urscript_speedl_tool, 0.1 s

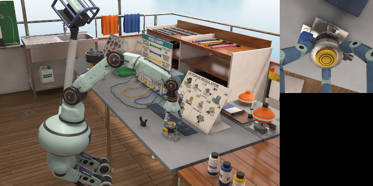R 186 797 1470, 0 100 0, 37 0 -93, 53, tips 0 -34 146, 30 17 146, -30 17 146. Base. Camera 883, 0 38 92, 100 0 0

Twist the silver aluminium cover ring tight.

speedl(in_tool([0.000, 0.000, 0.000, 0.00, 0.00, 2.07]), a=5)
rq_move(187)
set_thumb([0.000, 0.000, 0.000])
set_index([0.000, 0.000, 0.000])
set_middle([0.000, 0.000, 0.000])
set_base([0.000, 0.000, 0.00])
